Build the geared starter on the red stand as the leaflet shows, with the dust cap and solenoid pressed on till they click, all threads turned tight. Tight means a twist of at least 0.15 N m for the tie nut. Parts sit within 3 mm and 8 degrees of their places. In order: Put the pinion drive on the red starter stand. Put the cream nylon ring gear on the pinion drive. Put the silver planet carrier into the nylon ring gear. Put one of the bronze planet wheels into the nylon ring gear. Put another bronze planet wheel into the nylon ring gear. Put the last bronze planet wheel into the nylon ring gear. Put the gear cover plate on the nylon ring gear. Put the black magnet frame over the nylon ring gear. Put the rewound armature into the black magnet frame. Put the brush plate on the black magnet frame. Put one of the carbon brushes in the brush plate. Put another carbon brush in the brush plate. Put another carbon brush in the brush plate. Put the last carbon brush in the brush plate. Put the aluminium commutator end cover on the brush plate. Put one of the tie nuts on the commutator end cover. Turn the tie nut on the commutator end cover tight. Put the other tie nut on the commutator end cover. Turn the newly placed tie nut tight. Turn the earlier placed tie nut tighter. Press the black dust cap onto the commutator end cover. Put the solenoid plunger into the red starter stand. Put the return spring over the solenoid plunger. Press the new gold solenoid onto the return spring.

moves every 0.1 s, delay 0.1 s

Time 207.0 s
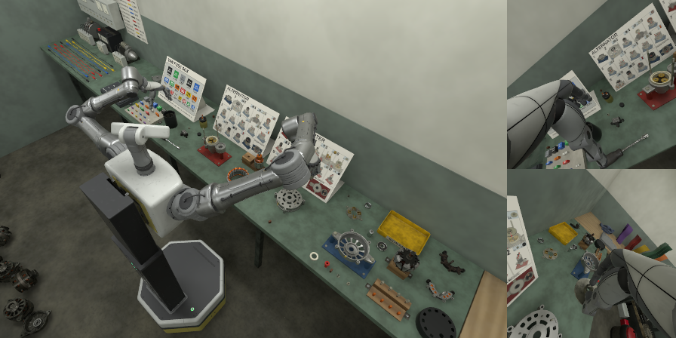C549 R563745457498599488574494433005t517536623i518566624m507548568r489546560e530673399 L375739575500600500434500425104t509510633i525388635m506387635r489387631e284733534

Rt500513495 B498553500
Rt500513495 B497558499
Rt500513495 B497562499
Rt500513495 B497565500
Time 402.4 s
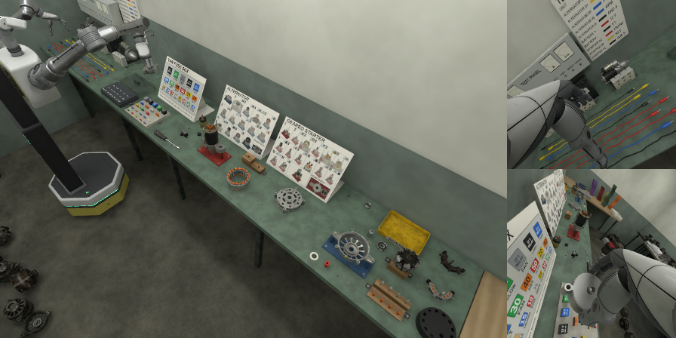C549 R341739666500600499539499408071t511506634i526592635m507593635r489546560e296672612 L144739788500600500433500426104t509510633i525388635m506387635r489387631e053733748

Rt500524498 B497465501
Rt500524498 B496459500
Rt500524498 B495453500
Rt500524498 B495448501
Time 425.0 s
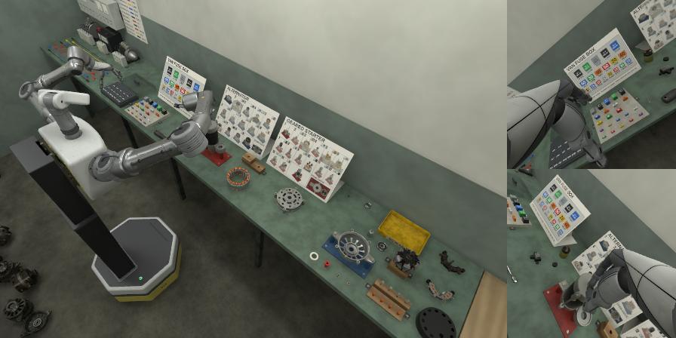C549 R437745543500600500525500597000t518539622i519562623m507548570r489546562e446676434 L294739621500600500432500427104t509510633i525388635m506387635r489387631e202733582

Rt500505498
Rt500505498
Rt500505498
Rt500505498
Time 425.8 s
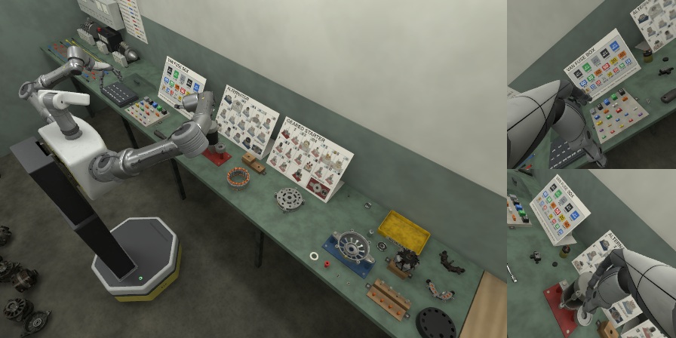C549 R437747543500600500525500597000t518539622i519562623m507548570r489546562e446677435 L294739620500600500432500427104t509510633i525388635m506387635r489387631e202733582

R498515501t499505498
R499508500t499505498
Rt499505498
Rt499505498
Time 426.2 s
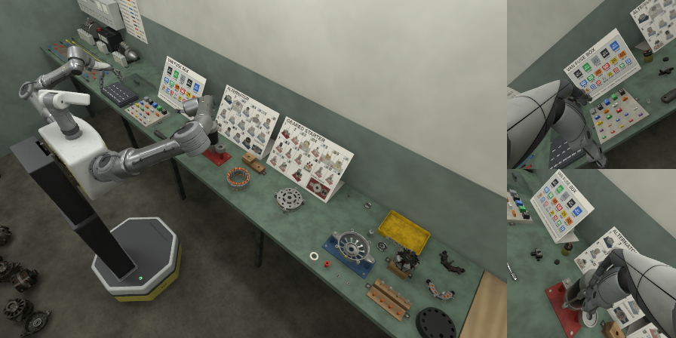C549 R436753544500600500525500597000t518539622i519562623m507548570r489546562e447679437 L294739620500600500432500427104t509510633i525388635m506387635r489387631e202733582

R500499498t499505498
R500500498t499505498
R500502498t499505498
R500503498t499505498
R500504498t499505498
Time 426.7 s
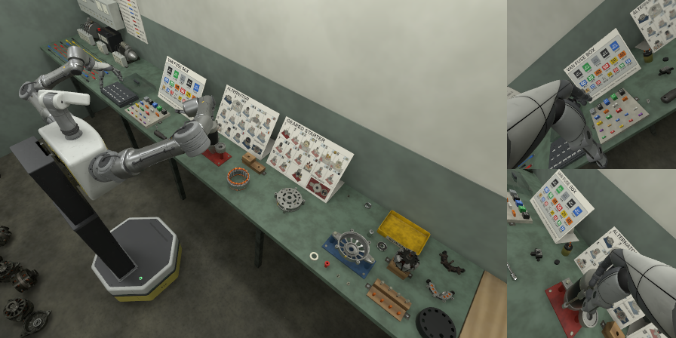C549 R436754544500600500525500597000t518539622i519562623m507548570r489546562e447679437 L294739620500600500432500427104t509510633i525388635m506387635r489387631e202733582

R500504498t499505498
R500504498t499505498
R500503498t499505498
R499502499t499505498
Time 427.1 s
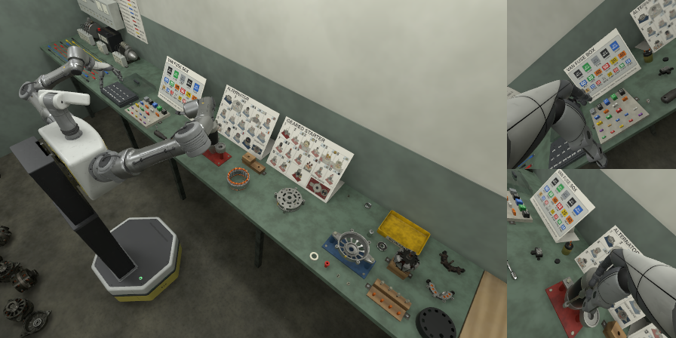C549 R436756544500600500525500597000t518539622i519562623m507548570r489546562e448679438 L294739620500600500432500427104t509510633i525388635m506387635r489387631e202733582

Rt499505498
Rt499504499
Rt499504499
R500500498500505500500t499505499i501495498m500501499
R499500498499521500500t499505499e490481515
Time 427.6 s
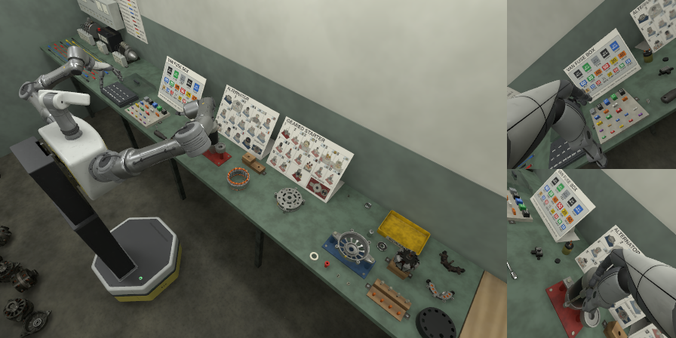C549 R436756544500600500525500597000t518539622i519562623m507548570r489546562e448679438 L294739620500600500432500427104t509510633i525388635m506387635r489387631e202733582

R499500498499535500500t499505499m500501498r500500499
R499500499500544499500t499504499
R499500499500550499500t499504499e478475547
R499500499499552499500t499504499
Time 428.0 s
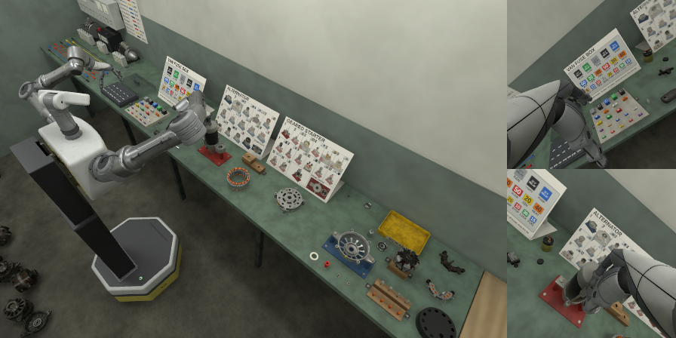C549 R436756543499600501573501568000t518540621i519562624m507549568r489546561e440668452 L294739620500600500432500427104t509510633i525388635m506387635r489387631e202733582

R500500499499553499500t499504499
R500500499499553499500t499504499i501494497e478494554
R500500499499553499500t499504498
R500500499499553499500t499505499
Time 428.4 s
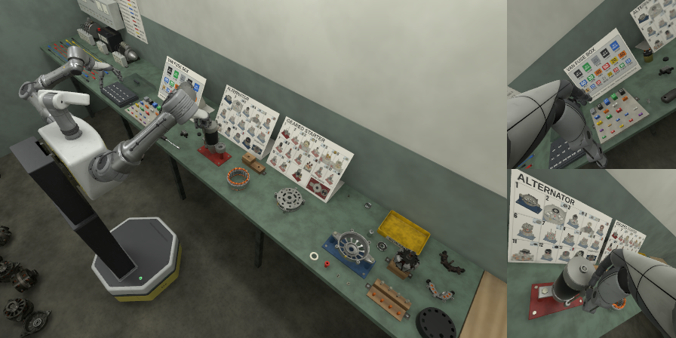C549 R436756543499600501600501505000t518540622i519562624m507549568r489546561e433664468 L294739620500600500432500427104t509510633i525388635m506387635r489387631e202732582

R499500499499552500500t499505499e487512541
R499500499499552500500t499505498
R499501499499553500500t499505498
R500501499500553500500t499505498e500522523
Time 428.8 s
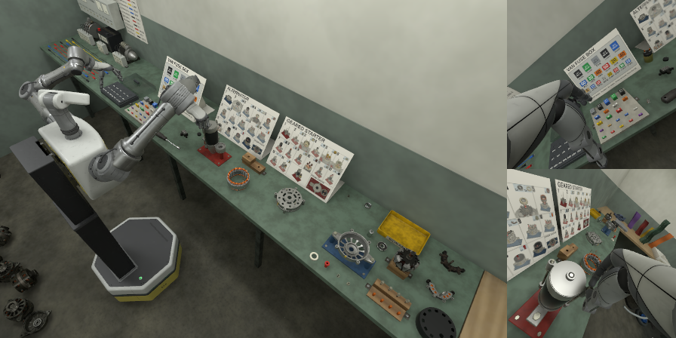C549 R436756543500600501573500432000t518539622i519562623m507549568r489546561e428668484 L294739620500600500432500427104t509510633i525388635m506387635r489387631e202732582

R500500499500553501500t499505498
R500500499500553501500t499505498
R500501499500552501500t499505498e511521504
R500500499500552500500t499505499
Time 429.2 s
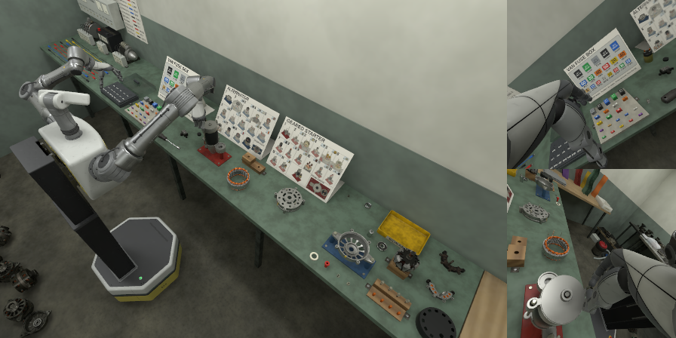C549 R436756544500600500492500400000t518539621i519562623m507549568r489546561e431679491 L294739620500600500432500427104t509510633i525388635m506387635r489387631e202733582

R500500499500553500500t499505499
R501500499501553501500t499505498
R501501498501553501500t499505498
R501501498501553501500t499505498e524510464
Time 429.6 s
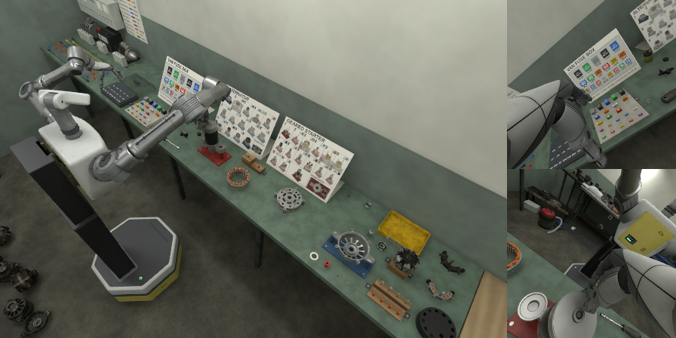C549 R436757544501600499430500429000t518539622i519562623m507549568r489546561e437683485 L294739620500600500432500427104t509510633i525388635m506387635r489387631e202733582

R501500498501553501500t499505499e526511456
R501500498502553501500t499505499
R501500498502553501500t499505499
R501500498501553501500t499505499
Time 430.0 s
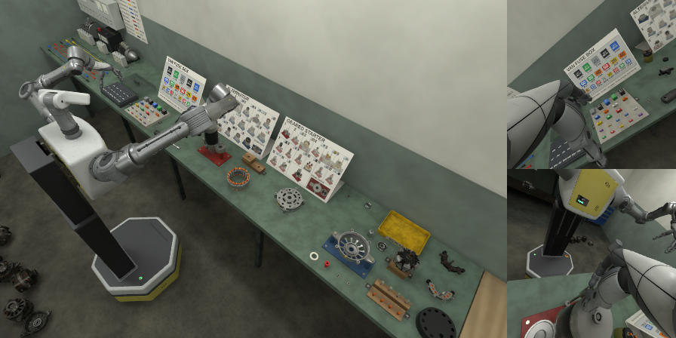C549 R436757544501600499401501510000t518539621i519562623m507549568r489546561e447683462 L294739620500600500432500427104t509510633i525388635m506387635r489387631e202733582

R501500498501553501500t499505499e505493453
R501500497501553500500t499505499e501491456
R500500497501553500500t499505499e497488463
R500500498502553500500t499505499e490479475
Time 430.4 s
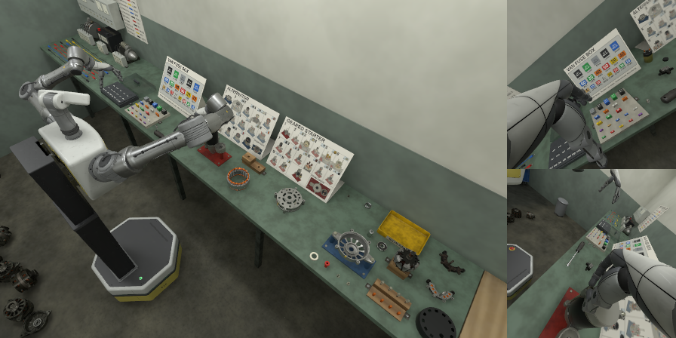C549 R436757544501600498431502572000t518539621i519562623m507549568r489546561e448680448 L294739620500600500432500427104t509510633i525388635m506387635r489387631e202733582

R499501498502552500500t499505499
R499500498502536500500t499505499
R499500499501515500500t499504499
R500500499t499502499i500498499
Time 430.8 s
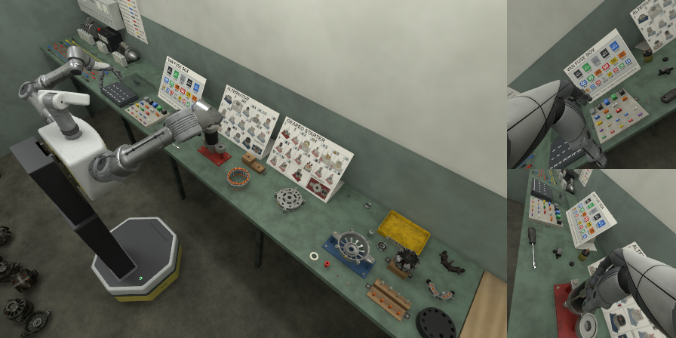C549 R436757544500600500494500600000t518539621i519562623m507549568r489546561e440666443 L294739620500600500432500427104t509510633i525388635m506387635r489387631e202732582

Rt500500499i500501500
hold
Rt500499500i500501500
Rt500499500i500501500
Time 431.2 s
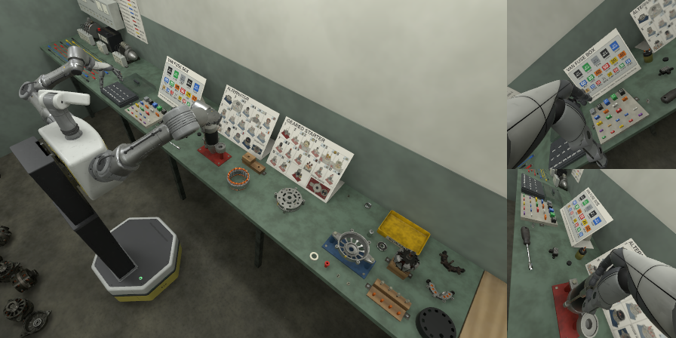C549 R436757544500600500497500600002t518538621i519563623m507549568r489546561e439664443 L294739620500600500432500427104t509510633i525388635m506387635r489387631e202733582

Rt500498500i500502500
Rt500497500i500503500
hold
Ri499503500m500499505r500498504
Rt500499501m500499506r500497507
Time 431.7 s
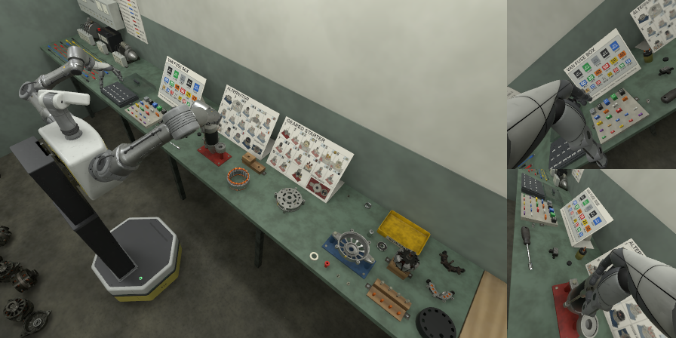C549 R436757544500600500497500600007t517535621i519567623m507549569r489545562e439664443 L294739620500600500432500427104t509510633i525388635m506387635r489387631e202733582

Rt500499501m500500506r500498507
Rt500499501m500500506r500500506
Rm500499505r500500504
Rt500499500m500500502
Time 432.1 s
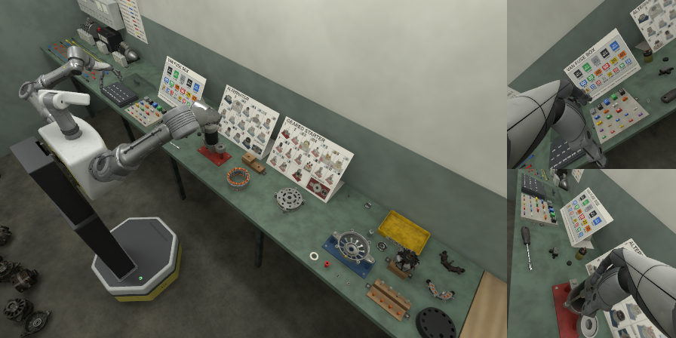C549 R436757544500600500497500600008t517534622i518568623m507548577r489544569e439664443 L294739620500600500432500427104t509510633i525388635m506387635r489387631e202733582

Rm500500502
R500499498500494500500t500499500
R500498498500486500500
R501498498500473500500m500500501
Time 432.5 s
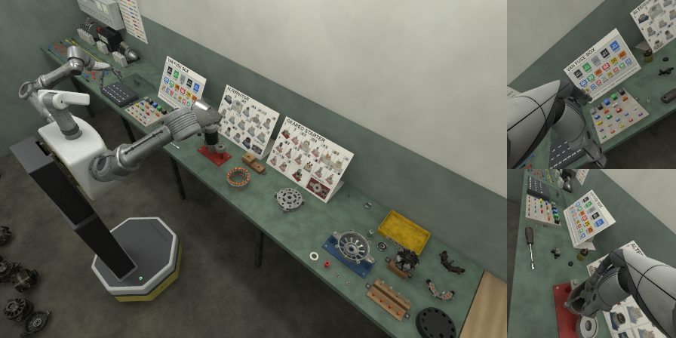C549 R436757544500600500490500599009t517533622i518568623m507547579r489543571e440666442 L294739620500600500432500427104t509510633i525388635m506387635r489387631e202733582

R501499498500457500500
R501500498500449501500
R500500499500447501500
R499499500500446501500
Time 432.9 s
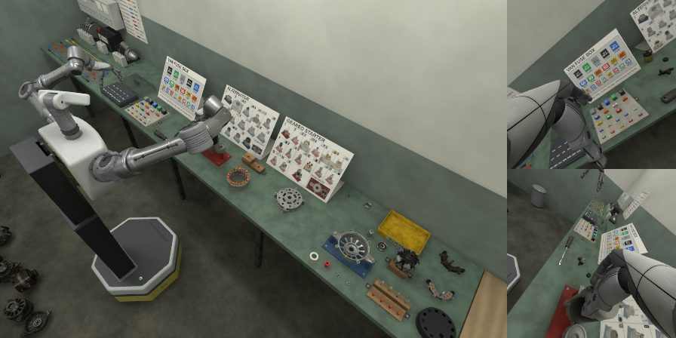C549 R436756543501600500432501573009t517533622i518568623m507547580r489543571e449683443 L294739620500600500432500427104t509510633i525388635m506387635r489387631e202733582

R498499500500446501500e500518550
R498500500500446500500
R498499500499446500500
R499500499498446500500
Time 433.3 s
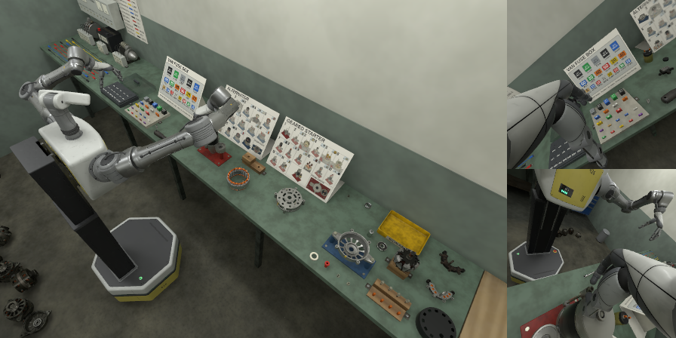C549 R436756544500600502400500500009t517533622i518568623m507547580r489543571e450691461 L294739620500600500432500427104t509510633i525388635m506387635r489387631e202733582

R499500499499446499500
R499500499499446499500e480499543
R499499498499446499500
R499498498499446498500e476483531
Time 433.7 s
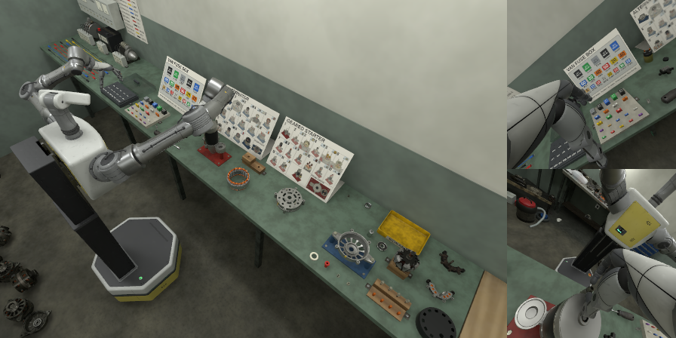C549 R436757544499600501432500427009t517533622i518568623m507547580r489543571e445693480 L294739620500600500432500427104t509510633i525388635m506387635r489387631e202733582

R499499499499447498500e475476524
R499498498499447498500e475470516
R500498498500446498500
R500498498500446499500
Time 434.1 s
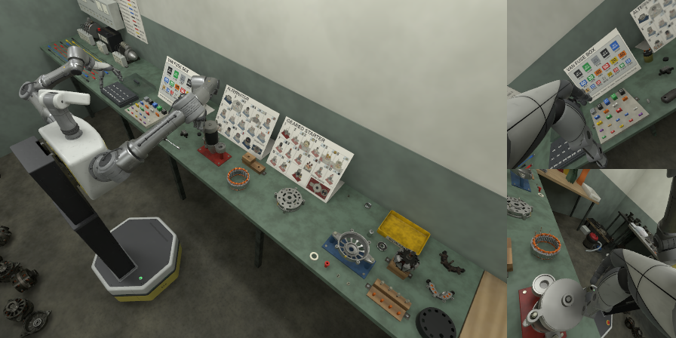C549 R436757544499600501506501400009t517533622i518568623m507547580r489543571e435683489 L294739620500600500432500427104t509510633i525388635m506387635r489387631e202733582

R501499498500446499500e493479491
R501499498500446499500
R500498498500446499500
R500499498501446499500
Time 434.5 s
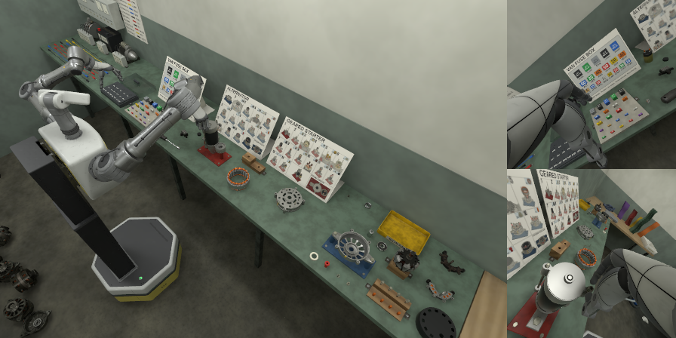C549 R436757543499600500583501444009t517533622i518568623m507547580r489543571e434673481 L294739620500600500432500427104t509510633i525388635m506387635r489387631e202732582

R500499498501446499500
R501498498501446499500
R501498499501446500500
R500499499501446500500
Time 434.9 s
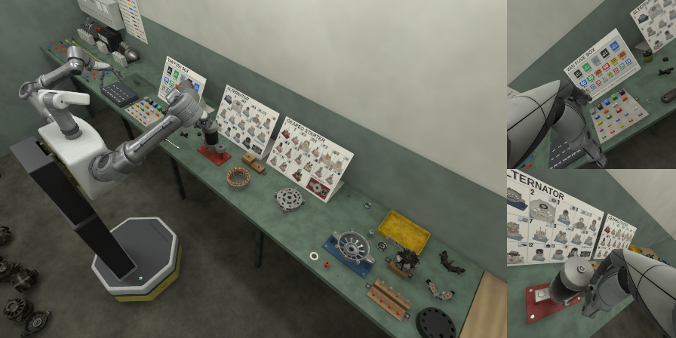C549 R436756543500600499598500522009t517533622i518568623m507547580r489543571e440671463 L294739620500600500432500427104t509510633i525388635m506387635r489387631e202733582

R500499498501447500500
R500498498501462500500
R500499498502484500500
hold
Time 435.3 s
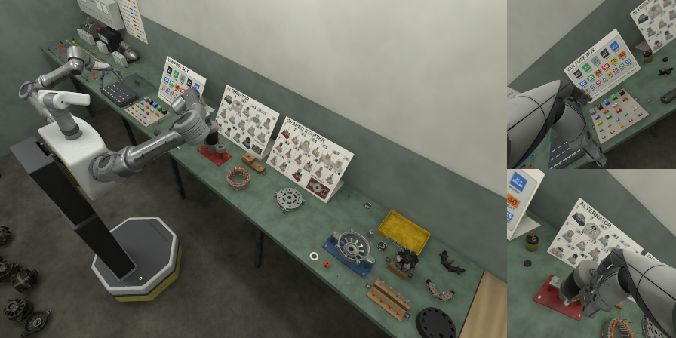C549 R436756543501600499573500569009t517533622i518568623m507547580r489543571e445675449 L294738620500600500432500427104t509510633i525388635m506387635r489387631e202733582

hold
hold
hold
hold
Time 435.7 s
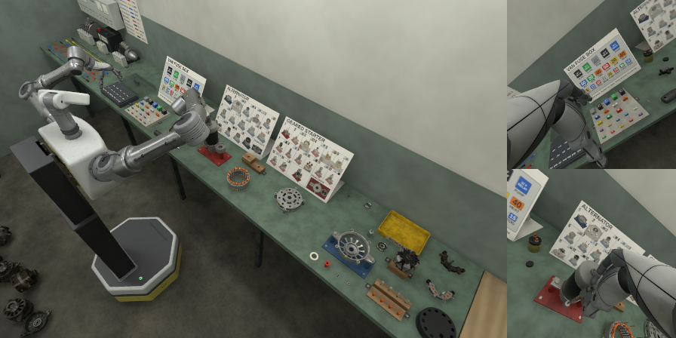C549 R436756543500600500572500569009t517533622i518568623m507547580r489543571e446676448 L294739620500600500432500427104t509510633i525388635m506387635r489387631e202733582

hold
R500500498
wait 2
R500499499
Rt500501500i500499500
R500499499t500504500i500496500
R500499499
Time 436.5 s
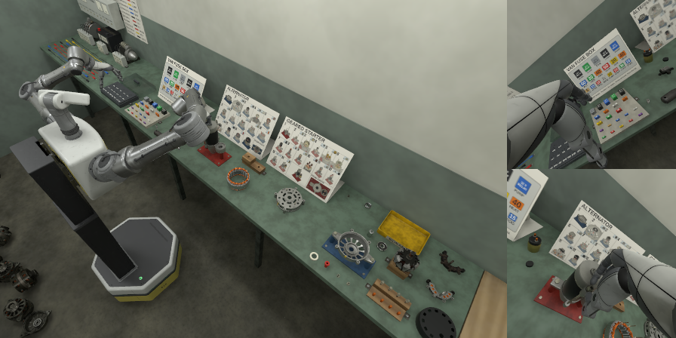C549 R436757543500600500572500569009t517533622i518568623m507547580r489543571e446676448 L294739620500600500432500427104t509510633i525388635m506387635r489387631e202733582

Rt501504500i501495500
Rt501504500i501495500
Rt501504500
Rt501504500i499500500
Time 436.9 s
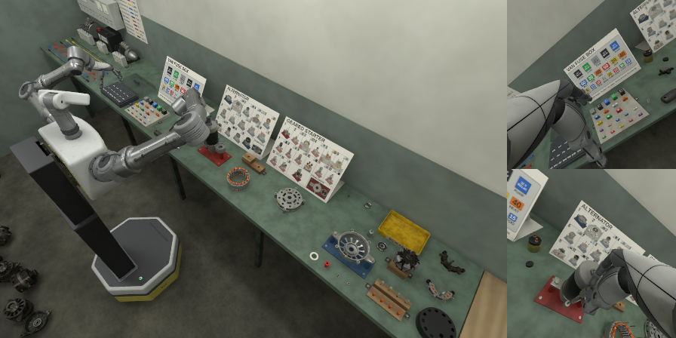C549 R436756543500600500572500569001t518538622i519563624m507547580r489543571e446676448 L294739620500600500432500427104t509510633i525388635m506387635r489387631e202733582

Rt500501500i500498499
Rt500504498i501494497m500500498r500501498
Rt500508497i502490495m500500496r500500497
R500500499500503500500t501508497i502490495r500500497
R500499498500521501500t501509497m500500497r500500497e491490522
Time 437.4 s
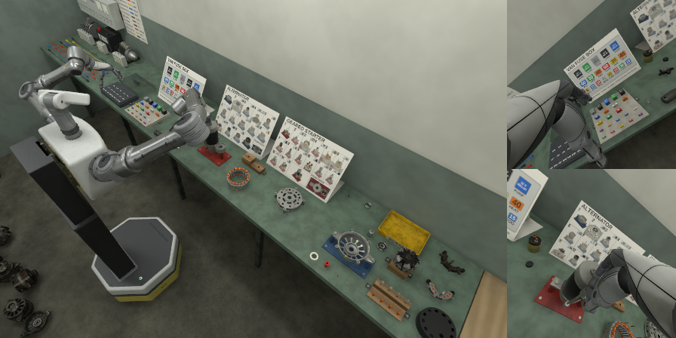C549 R436756543500600500572500569000t518540622i519561623m507547577r489544569e446676448 L294739620500600500432500427104t509510633i525388635m506387635r489387631e202733582

R500499498500541501500t500509497m500500497r500500497
R499500499499550499500t500508497m500500497r500500497
R499500499499551499500t500508497i501491496m500500497r500501497
R499500499499551499500t500508497m500500497r500501497e483500548
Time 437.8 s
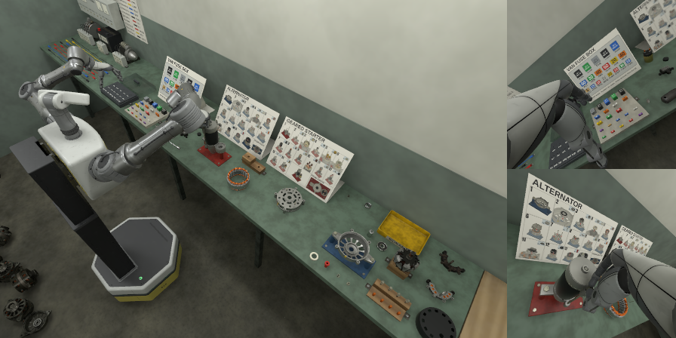C549 R436756543499600500599500516000t518540622i520561623m507548573r489544565e441672461 L294739620500600500432500427104t509510633i525388635m506387635r489387631e202733582

R500500499499552500500
R500500499499552500500t500508497m500500497r500501498
R500500499499551500500t500509497r500501498e490513534
R500500499499551500500t500509497m500501498
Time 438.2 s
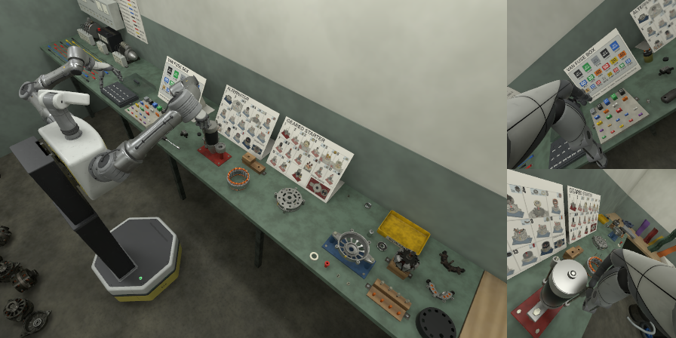C549 R436756543499600501581501441000t518540622i519561623m507548570r489545562e435674479 L294739620500600500432500427104t509510633i525388635m506387635r489387631e202732582

R499500499499551500500t500509497m500501498r500501499e493514525
R500501499500551500500t500508497e494511520
R500500499500551500500t500508497
R500500499500551500500t500508497
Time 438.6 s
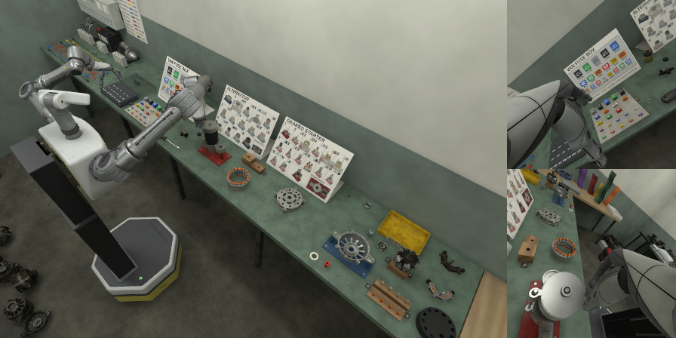C549 R436756544500600500517500401000t518540622i519561623m507549567r489546560e432678489 L294739620500600500432500427104t509510633i525388635m506387635r489387631e202733582

R501501499500551500500t500508497
R501501499500551501500t500508497e514516491
R501501499501552501500t500508497
R501501499501552501500t500508497
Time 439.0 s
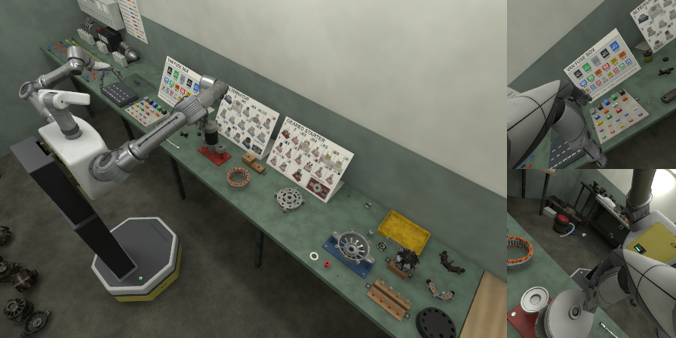C549 R436756544501600500443500418000t518540621i519561623m507549567r489546560e437685488 L294739620500600500432500427104t509510633i525388635m506387635r489387631e202733582

R501500498501552501500t500508497
R501500498501552501500t500508497
R501500498501551501500t500508497
R501500498501552501500t500509497
